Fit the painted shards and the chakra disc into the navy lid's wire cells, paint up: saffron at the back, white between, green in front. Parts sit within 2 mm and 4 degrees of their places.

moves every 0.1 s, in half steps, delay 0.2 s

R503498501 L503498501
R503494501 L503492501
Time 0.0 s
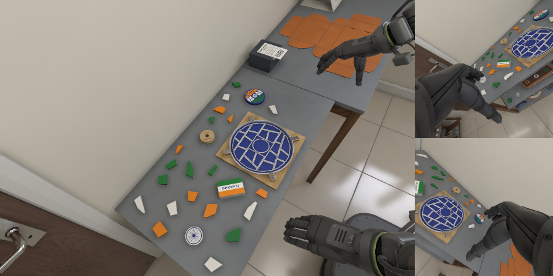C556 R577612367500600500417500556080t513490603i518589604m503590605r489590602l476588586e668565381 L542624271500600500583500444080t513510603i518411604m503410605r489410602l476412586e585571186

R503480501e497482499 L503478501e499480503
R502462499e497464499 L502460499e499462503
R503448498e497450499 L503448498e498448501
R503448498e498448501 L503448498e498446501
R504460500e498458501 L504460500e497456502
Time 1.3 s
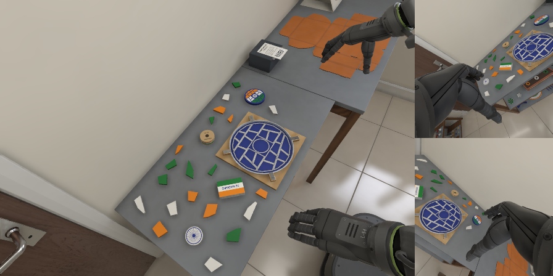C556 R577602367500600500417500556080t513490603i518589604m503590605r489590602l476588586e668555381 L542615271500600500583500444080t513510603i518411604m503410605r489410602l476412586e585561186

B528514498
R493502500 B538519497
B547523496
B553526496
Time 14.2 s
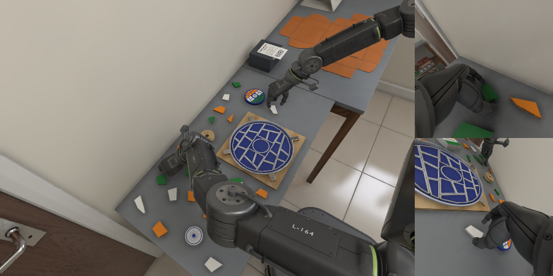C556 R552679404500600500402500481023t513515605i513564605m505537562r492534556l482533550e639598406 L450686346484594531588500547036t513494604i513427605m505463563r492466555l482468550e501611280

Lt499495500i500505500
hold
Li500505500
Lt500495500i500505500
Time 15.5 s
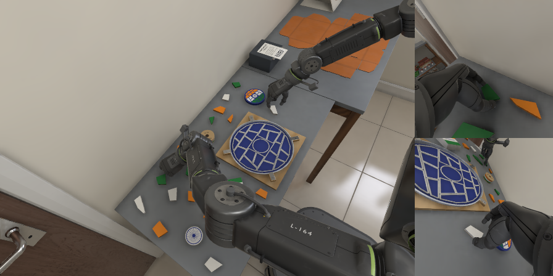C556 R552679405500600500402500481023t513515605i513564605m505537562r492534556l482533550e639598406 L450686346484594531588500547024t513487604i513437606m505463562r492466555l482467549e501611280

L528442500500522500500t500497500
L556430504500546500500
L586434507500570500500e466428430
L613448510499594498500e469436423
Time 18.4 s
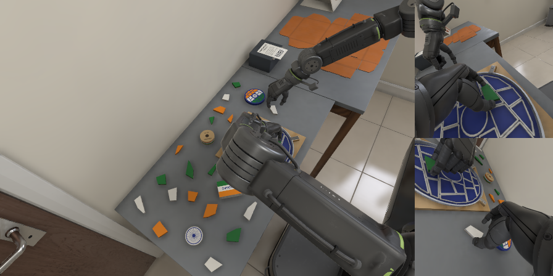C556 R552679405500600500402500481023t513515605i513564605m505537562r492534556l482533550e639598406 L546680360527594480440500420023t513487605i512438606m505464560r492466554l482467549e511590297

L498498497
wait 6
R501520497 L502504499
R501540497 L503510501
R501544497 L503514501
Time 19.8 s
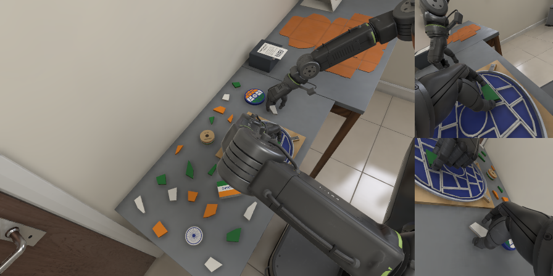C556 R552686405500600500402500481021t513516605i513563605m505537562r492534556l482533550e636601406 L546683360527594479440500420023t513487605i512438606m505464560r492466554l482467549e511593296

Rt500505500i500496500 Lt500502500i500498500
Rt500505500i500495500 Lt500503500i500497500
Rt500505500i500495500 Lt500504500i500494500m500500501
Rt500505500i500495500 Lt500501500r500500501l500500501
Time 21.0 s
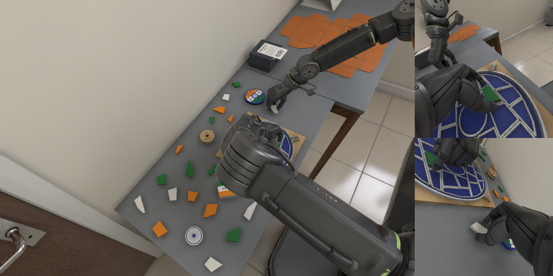C556 R552684404500600500402500481008t513524604i513555605m505537561r492534554l482533549e637599406 L545681360527594480441500419028t513489605i512433605m505463562r492466555l482467550e510591295

R457440391501536497500e479502501 L394458458502418499500t500496500i500504500
R446458365502546499500e444518503 L366472447502396499500t500499500i500501500
R438476351501552502500e410534502 L352484441501384497500t500499500i500501500m500500499r500500499l500500499
R435490343500556504500e375546493 L342496437499378498500t500499500m500501500r500500501l500501500
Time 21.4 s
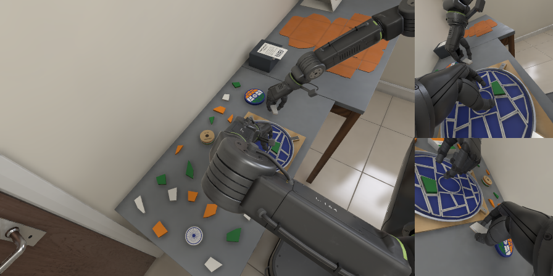C556 R549675394501600500400501493008t513524604i513555605m505537561r492534554l482533549e637597406 L535674356531594488464500407021t513484605i513438605m505463562r492466555l482467550e504584286

R434502341499556505500e348556478 L345504438500376500500i500502500m500500499r500500499
R439512350500554504500e334554463 L354512442498382501500t500498500i500501500m500500501r500500501e477502434
R445522363499550503500e334544447 L368520446498394501500t500498500i500501500m500499500r500500499l501500500e477528437
R458528390501540502500e357528443 L395528455498414501500t500499500m500500501r500500501e477548446
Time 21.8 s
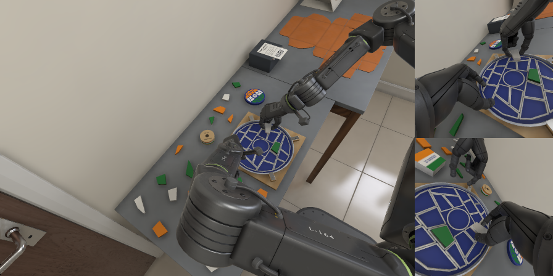C556 R537673366501600500404501526008t513524604i513555605m505537561r492534554l482533549e612606404 L507672347532594514540500408019t513483605i513440605m505463562r492466555l482468550e496578266

R470532418501528502500i500498500e390514447 L424532466498438501500e483556459
R484528454501516502500e430500465 L458528480498462501500e487546475
R495522480e463494480 L482522492e493538488
R500512496 L497512499
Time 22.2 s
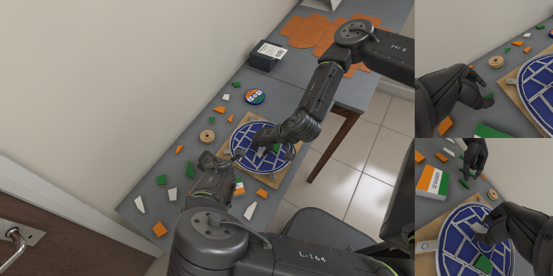C556 R530677349500600500411500546008t513524604i513555605m505537561r492534554l482533549e595610397 L491676340523594527576500435017t513482605i513440605m505463562r492466556l482468550e493584259

Rt499501500
hold
hold
Rt500502500
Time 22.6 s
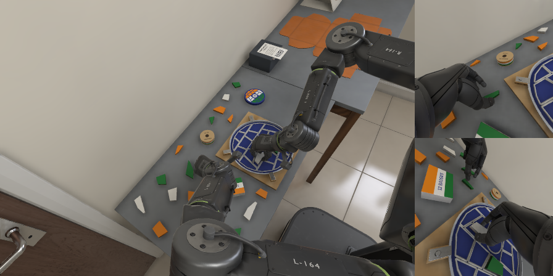C556 R529680347499600500413499549008t513524604i513555605m505537561r492534554l482533549e590609394 L488679340521594528581499441017t513482605i513440605m505463562r492466556l483468550e492588257

hold
R503500501t501502499 L503498501
R504500502
L503498501
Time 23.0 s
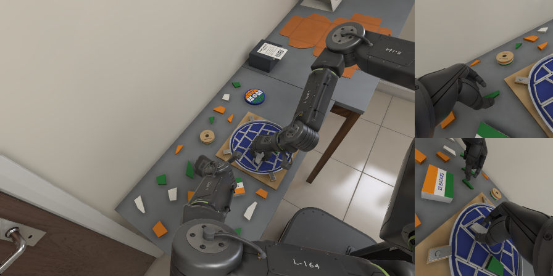C556 R529680347500600500413499549008t512524605i513555605m505537561r492534554l482533549e590609394 L488679340521594528581500441017t513482605i513440605m505463562r492466556l483468550e492588257

L503498501
Rt500501500
hold
hold
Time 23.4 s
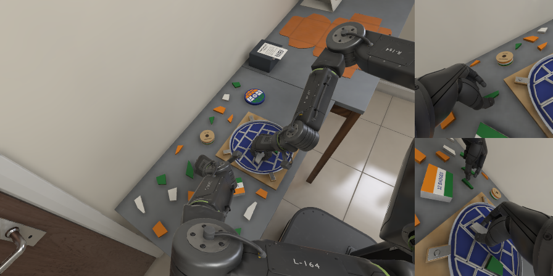C556 R529680347500600500413499549008t513524604i513555605m505537561r492534554l482533549e590609395 L488679340521594528581500441017t513482605i513440605m505463562r492466556l483468550e492588257

Rt500502500
hold
hold
R499506498t500503499i500497499
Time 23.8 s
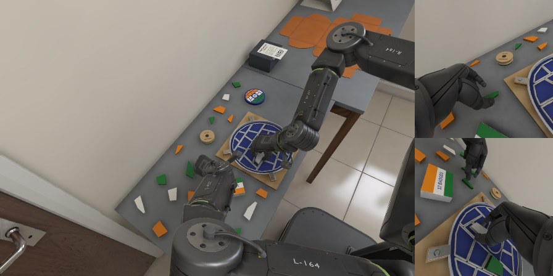C556 R529680347500600500413499549009t513524604i513554605m505537561r492534554l482533549e590609395 L488679340521594528581500441017t513482605i513440605m505463562r492466556l483468550e492588257

R496512498499500498500m500500499 L502500499501500502500e499508498
R496514498r500500499l500500499 Le498512492
R499512498t500502500i500498500
R502508499t500501500i500499500r500501500l501500500 L502498499
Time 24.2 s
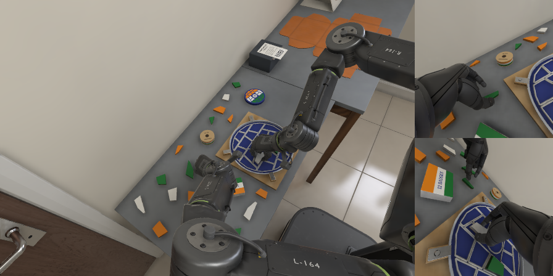C556 R529681347500600500413500549008t513524604i513554605m505537561r492534554l482533549e590610394 L488679340521594528581500441017t513482605i513440605m505463562r492466556l483468550e492589257

R502504499t500499500i500501500m500500501r500500501l500500501
Rt500499500i500501500
Rt500498500i500502500
Rt500497500i500503500
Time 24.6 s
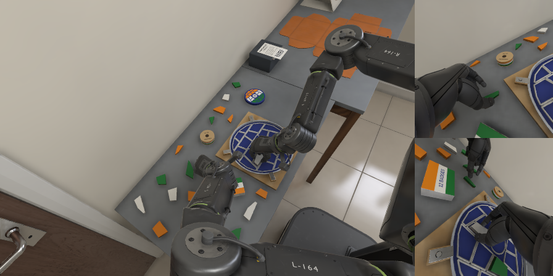C556 R529683347500600500413500549009t513524605i513555605m505537560r492534554l482533548e590611394 L488679340520594528581500441017t513482605i513440605m505463562r492466556l483468550e492590256

hold
Rm500500501r500500501
R502496499l500500501
R502488499e497484502 L502496499
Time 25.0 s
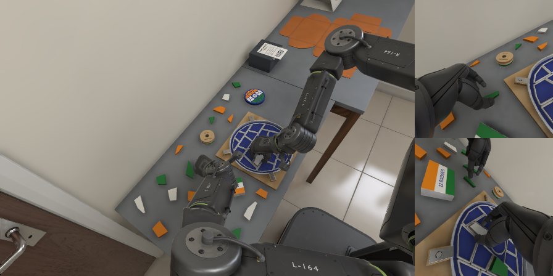C556 R529683347500600500413500549014t513521605i513558605m505537561r492534554l482533549e590611394 L488679340520594528581500441017t513482605i513440605m505463562r492466556l483468550e492590256

R501476502t500498500i500502500e494470501 L502492499e501502497
R494462517497510502500t500492500i500508500e490446503 Le498504492
R486452536495524503500t500490500i500510500e494436506 L502492499
R471452566492546507500i500508500e497434506 Le498512492
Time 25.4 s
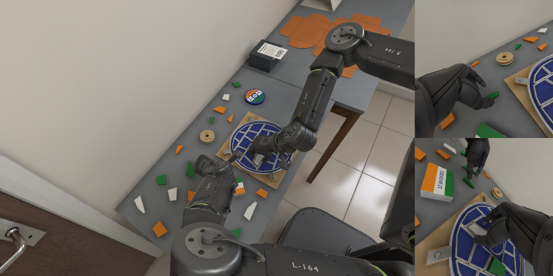C556 R528680348500600500413500549018t513518605i513561605m505537562r492534555l482533550e589607394 L488678340520594528581500441017t513482605i513440605m505463562r492466556l483468550e492590256

R460458593490564511500e497440502
R448470617488580514500t500498500e495456499 L502498499e497516488
R443482631487590517500e486464492 Le498514489
R439490636491596519500e477486485
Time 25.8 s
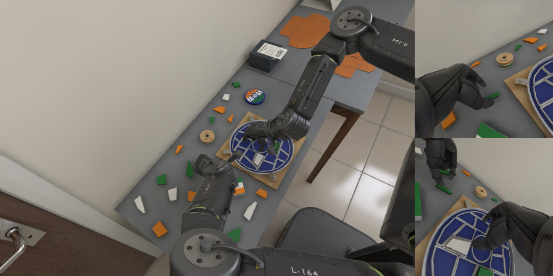C556 R522673361494600495433500574029t512510605i513568605m505537562r492534555l482533550e589597395 L488678340520594528581500441017t513482605i513440605m505463562r492466556l483468550e492591254

R438496639493598520500e465492476 Le498514489
R438500639497598523500e457508470
R439506636500598523500e450526462 L501498497e498516492
R441512628502592522500e445546454 Le501514490
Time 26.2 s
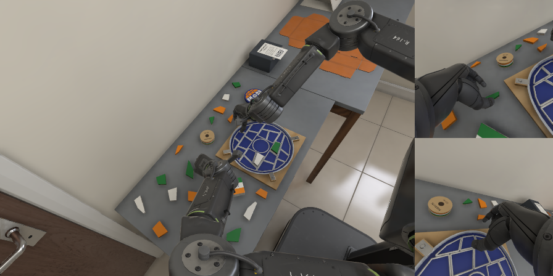C556 R512672381482598495475501597030t512510605i513569605m505537562r492534555l482533550e586594393 L488678340520594528581500441017t513482605i513440605m505463562r492466556l483468550e491593253

R447520615505584520500
R460526589505566516500
R473530565504550511500 L502500499
R486526536504528507500 L503504501
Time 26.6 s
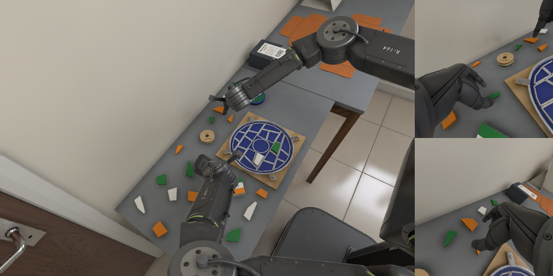C556 R502674402471595507527501596030t512510605i513569605m505537562r492534555l482533550e578600387 L488678340520594528581500441017t513482605i513440605m505463562r492466556l483468550e491595251

R496522516 L503508501
hold
hold
L502500499
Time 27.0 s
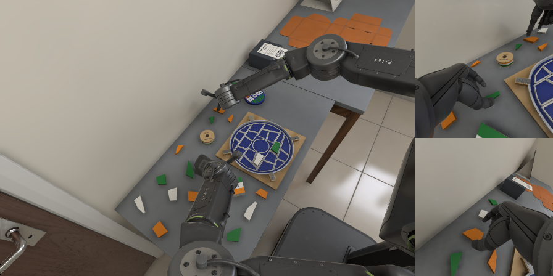C556 R499679409469594514542500591030t512510605i513569605m505537562r492534555l482533550e572608379 L488679340520594528581500441017t513482605i513440605m505463562r492466556l483468550e491596251

hold
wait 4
R501522497
R499542498
R499546498
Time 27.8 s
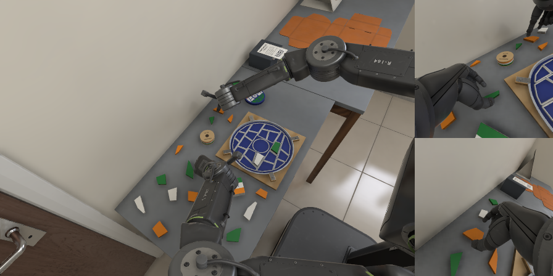C556 R499679409469594514542500591030t512510605i513569605m505537562r492534555l482533550e572608379 L488679340520594528581500441017t513482605i513440605m505463562r492466556l483468550e491597251

R499532498501500502500t500503500i500497500
R502516499t500506500i500495500
hold
Rt500505500i500495500
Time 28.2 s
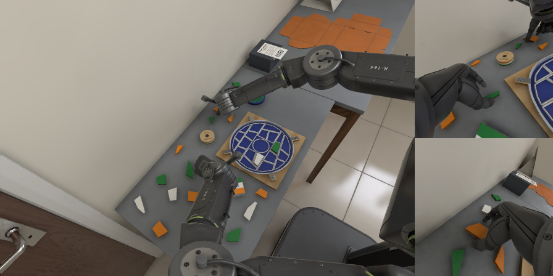C556 R498685409469594514543500591029t512510605i513568605m505537562r492534555l482533550e571613376 L488679340520594528581500441017t513482605i513440605m505463562r492466556l483468550e491597251

Rt500504500i500495500
Rt500504500i500495500
Rt500505500i500494500
Rt500505500i500494500
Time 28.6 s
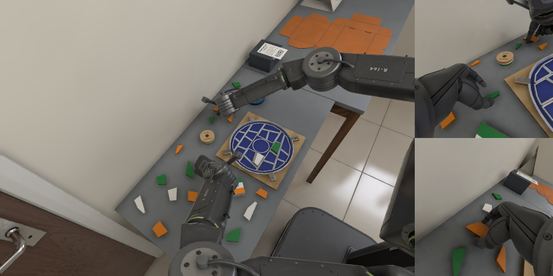C556 R498686409469594514542500591021t513515605i513562606m505537562r492534555l482533550e571614376 L488679340520594528581500441017t513482605i513440605m505463562r492466556l483468550e491596251

Rt500505500i500494500
Rt500502499i500498499
R503498501m500500499r500500499l501500499
R502490499 L503494501
R502476496500498500500 L503492501498502501500
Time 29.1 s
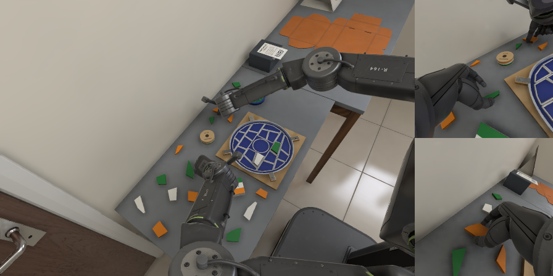C556 R498686409469594515543500591017t513517605i513557606m505537562r492534555l482533550e571614376 L488679340520594528581500441017t513482605i513440605m505463562r492466556l483468550e491597251

R508452482500486500500e515458533 L503490501
R515434463500470500500e532430553 L502492499500504500500
R525430436500446500500 L502494499500504500500
R534438408500422500500 L502496499500504500500
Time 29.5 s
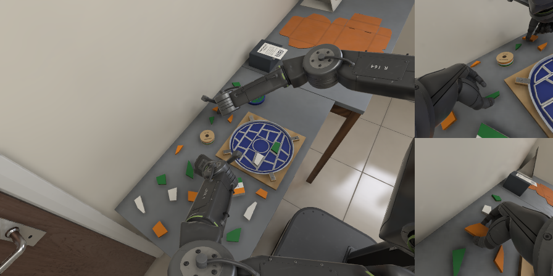C556 R498683408469594514541500591017t513517604i513558605m505537561r492534554l482533549e571611378 L488678340520594527580500440017t513482605i513440605m505463562r492466556l483468550e491596251

R539458382499402498500 L503498501500504500500
R542478366499388498500e569452554 L503498501500504500500
R544494358499382498500e559464542 L503498501500506500500e497506499
R543506356499380498500e549476532 Le497510495
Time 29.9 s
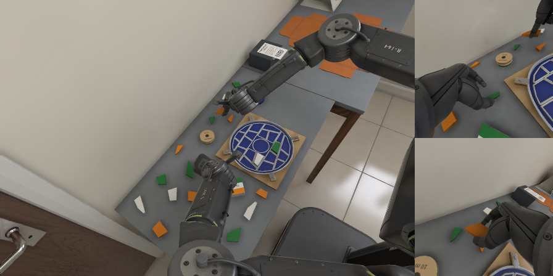C556 R503673392466594499496499600017t513517604i513558605m505537561r492534554l482533549e584596392 L488678340521594527579500438017t513482605i513440605m505463562r492466556l483468550e491595251

R541516362497386499500e533488520 L500500500500504500500
R537524374497396499500e526508517 L500500500500504500500e499512494
R532530400497416499500e517524513
R523534428497438499500e510534506
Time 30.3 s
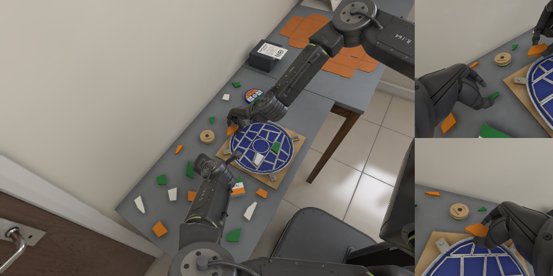C556 R510674369474594479435499576017t513517604i513558605m505537561r492534554l482533549e590593396 L488678340522594526577500436017t513482605i513440605m505463562r492466556l483468550e491596250

R512530458498462501500 L502502499500502500500
R506522478 L502506499
R502512492 L502508499
hold
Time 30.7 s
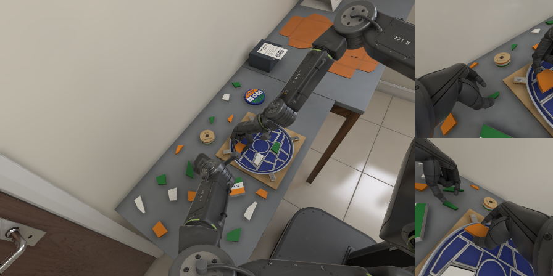C556 R513679357483594471414500551017t513517604i513558605m505537561r492534554l482533549e592597397 L488678340522594526576500435017t513482605i513440605m505463562r492466556l483468550e491597250

hold
hold
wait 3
R501506502 L503520498501492502500
R498510504 L505540497501484502500
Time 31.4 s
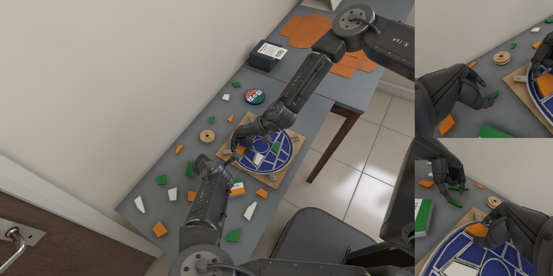C556 R513680356483594470413500549017t513517604i513558605m505537561r492534554l482533549e592599397 L488679340522594526576500435017t513482605i513440605m505463562r492466556l483468550e491598250

R498514504 L504546495501484502500
R499512503 L503534498t500497500i500502500
R502508499t500501500i500499500 L502518499t500494500i500504500
R502504499t500499500i500501500 Li500504500
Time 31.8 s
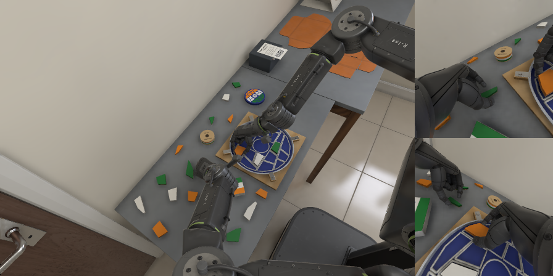C556 R513682357483594470413500549017t513517604i513558605m505537561r492534554l482533549e592600397 L488685340520594527580500440017t513481605i513440605m505463562r492466556l483468550e491603250

Rt500498500i500502500 L502502499500500500500t500495500i500504500
Rt500498500i500502500 Lt499495500i500504500
Rt500497500i500503500 Lt499495500i500505500
Rt500499500i500504500m500500501r500500501 Lt499494499i500505500
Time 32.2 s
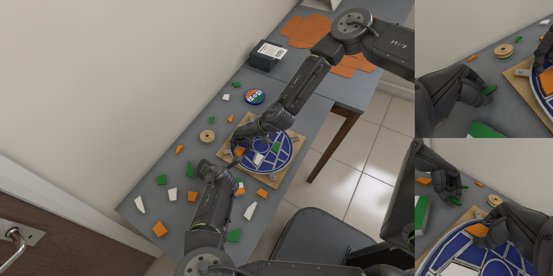C556 R513683357483594470413500549019t513516604i513559605m505537561r492534554l482533549e592601396 L488686340520594528581501441009t513476605i513445605m505463562r492466556l483468550e492605250

Rl500500501 Lt499493499i500505500
Lt499494499i501505500
Lt499498499i500502499r500500499
R502496499 L502498499m500500499
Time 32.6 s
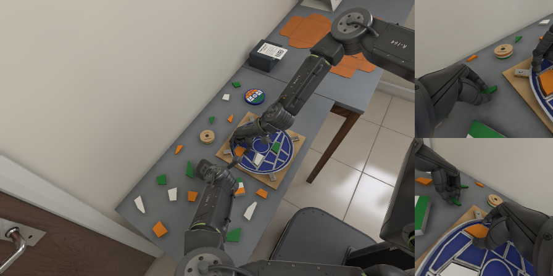C556 R513683357483594470413500549023t513514604i513563605m505537562r492534555l482533549e591601396 L488686340520594528581500441003t513472605i513449606m505463562r492466556l483468550e492605250

R502488499 L502490499l500499499
R503476501t500503500i500497500 L504476500m500500498r500500499
R501462509t500505500i500495500 L519452505t500498500e498468508
R502452522t500505500i500495500 L540434516500498500500
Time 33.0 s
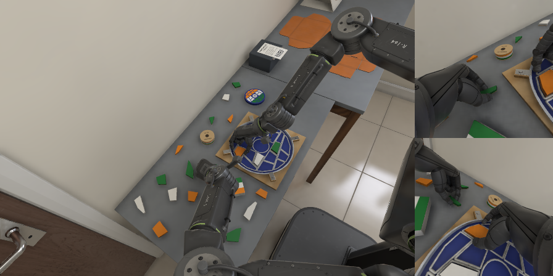C556 R513682357483594470413500549022t513515604i513563605m505537562r492534555l482533550e592600397 L488685340520594528581500441003t513472604i513449605m505463561r492466555l482467549e491605250

R498450543500502500500t500504500i500496500 L569430531
R498458559t500501500i500498500 L597440543500496500500e504476551
R493470574e522476510 L622460553500496500500
R493482583499502498500e529492513 L637476559500496500500
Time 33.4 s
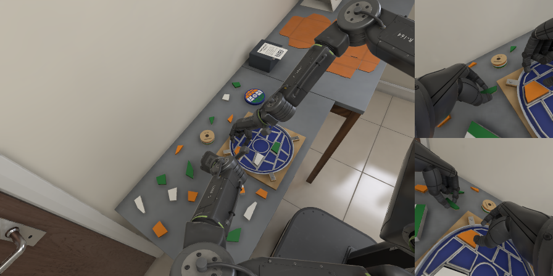C556 R512674363483594470413500549014t513520604i513558605m505537562r492534555l482533550e595593398 L497675344519594528581501442003t512472605i513449605m505463561r492466554l482467549e491599253

R492490588t500501500i500498500e529504513 L644490563500496500500
R493496590500502500500i500499500e522510510 L647496564500496500500
R493502590i500498500e516508507 L647504564500496500500
R492506588501502502500t500501500r500500499l500500499e510514506 L646508562500496500500
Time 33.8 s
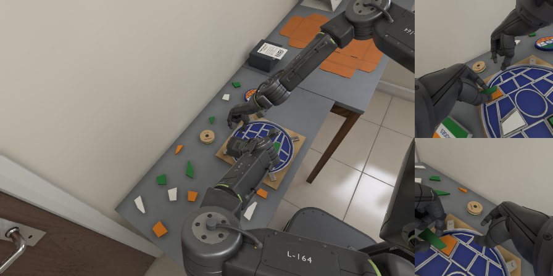C556 R511672375483594470413501550014t513520604i513557605m505537562r492534555l482533550e598592400 L517672353519594528583501444003t513472605i513449605m505463561r492466554l482467549e494600265

R493512583i499500500r500500501l500499500e506518503 L639516558502496499500
R494518576t499501500e505528504 L626524551502496499500
R495526559502502499500i500501500r500500501l500500501e497532499 L598532540502496499500e546538559
R495526542e494528497 L571532530
